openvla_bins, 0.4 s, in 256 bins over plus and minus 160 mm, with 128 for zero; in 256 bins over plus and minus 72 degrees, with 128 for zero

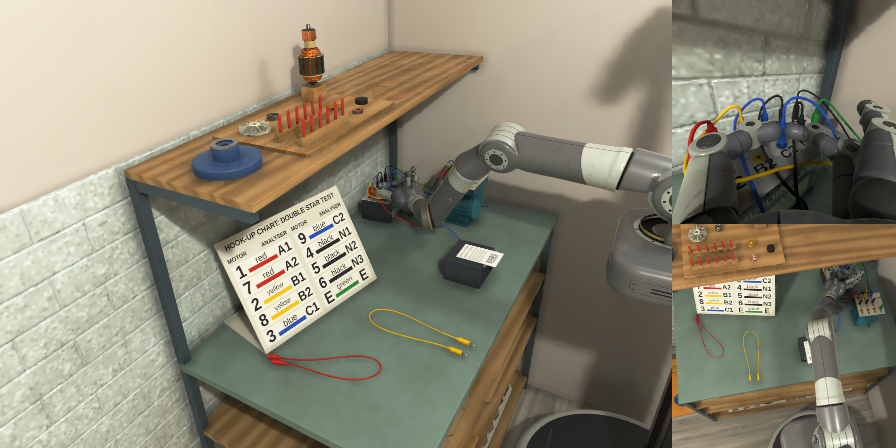R 192 -145 1852, -40 -43 81, 92 -24 32, 3, tips 0 -15 157, 30 102 173, 0 11 160, -30 102 173. Base. Camera 910, -6 -87 -49

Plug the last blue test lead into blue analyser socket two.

127 116 120 128 128 128 29 128 121 130 128 138 120 128 139 132 128 142 116 128 128 128
